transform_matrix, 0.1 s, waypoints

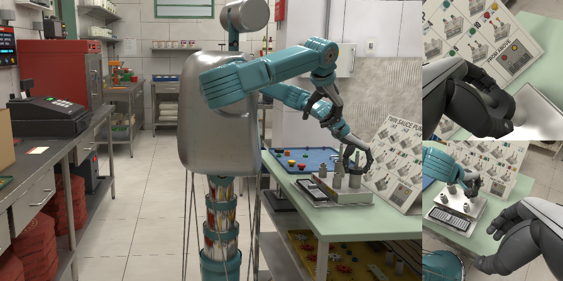R 258 -322 334, -35 43 -83, 94 13 -33, 40, tips 15 19 125, 21 74 125, 4 74 125. L 476 -120 117, 1 -1 -100, -100 -3 -1, 47, tips 15 -13 124, 24 -74 126, 7 -76 125. Base. Camera -54 -1414 529, 1 97 -23, 100 -1 0
right matrix: 0.037 0.936 -0.351 0.258 0.892 0.127 0.433 -0.322 0.450 -0.329 -0.830 0.334; gripper: 0.040; thumb: 0.015 0.019 0.125; index: 0.021 0.074 0.125; middle: 0.004 0.074 0.125
left matrix: 0.034 -0.999 0.013 0.476 -0.999 -0.034 -0.011 -0.120 0.012 -0.012 -1.000 0.117; gripper: 0.047; thumb: 0.015 -0.013 0.124; index: 0.024 -0.074 0.126; middle: 0.007 -0.076 0.125
base: 0.000 0.000 0.000

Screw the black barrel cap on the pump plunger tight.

right matrix: 0.033 0.935 -0.353 0.258 0.893 0.131 0.431 -0.323 0.449 -0.329 -0.831 0.334; thumb: 0.015 0.019 0.124; middle: 0.004 0.074 0.124
left matrix: -0.605 -0.796 0.013 0.474 -0.796 0.605 -0.019 -0.121 0.007 -0.021 -1.000 0.117; gripper: 0.030; thumb: 0.016 -0.024 0.123; index: 0.023 -0.067 0.124; middle: 0.007 -0.070 0.124
